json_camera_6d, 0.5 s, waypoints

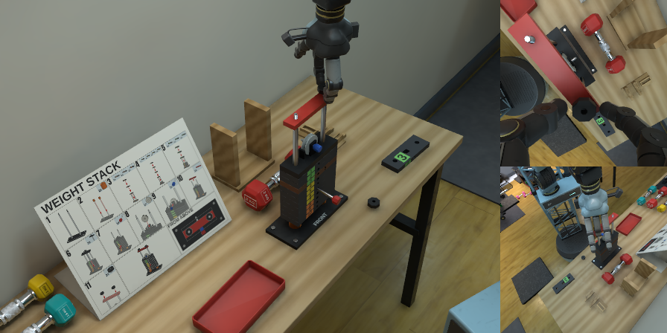R 170 -184 1427, 2 73 68, -19 -67 72, 42, tips 0 -34 176, 30 124 158, 0 32 178, -30 124 158. Camera 1186, -4 -75 -66
{"arm": {"position": [0.170, -0.184, 1.427], "rotation": [-0.981, 0.149, -0.126, -0.193, -0.667, 0.719], "gripper": 0.042, "thumb": [0.000, -0.034, 0.176], "index": [0.030, 0.124, 0.158], "middle": [0.000, 0.032, 0.178], "ring": [-0.030, 0.124, 0.158]}}

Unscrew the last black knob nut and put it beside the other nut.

{"arm": {"position": [0.170, -0.184, 1.427], "rotation": [-0.787, -0.390, 0.478, 0.615, -0.562, 0.554], "gripper": 0.042, "thumb": [0.000, -0.034, 0.176], "index": [0.030, 0.125, 0.157], "middle": [0.000, 0.032, 0.179], "ring": [-0.030, 0.125, 0.157]}}
